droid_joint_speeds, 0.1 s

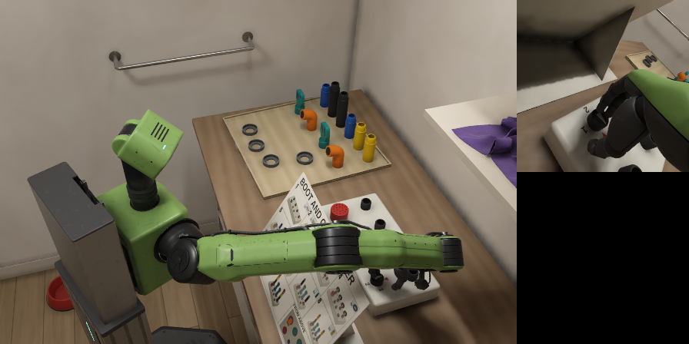R joints -45 132 66 85 53, 465 -413 90, 0 8 -100, -11 99 8, 42, tips 15 18 125, 24 75 125, 7 76 125, -10 40 66. Torso joints 520. Base. Camera -283 -853 1187, 46 59 -67, 78 -63 -2

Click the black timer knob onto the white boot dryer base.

[-0.20, -0.01, -0.08, -0.06, -0.13, 0.56, 0.000, 0.000, 0.000, 0.000, 0.000, 0.000, 0.000, 0.000, 0.000, 0.000, 0.000, 0.000, 0.000, 0.000, 0.000, 0.00]
